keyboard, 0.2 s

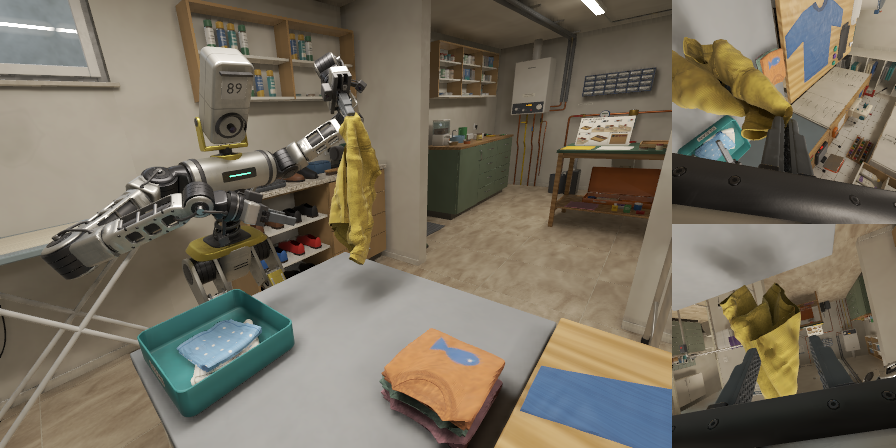R -147 223 750, 76 41 50, -55 0 83, 56. L 36 -15 833, 24 65 -72, 15 -76 -63, 3. Base. Camera 460, -2 31 95, 100 7 0

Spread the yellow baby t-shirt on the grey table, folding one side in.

R> d1 f2 s4 q2 l1 L> a1 f1 s2 i1 e6 l2 x3
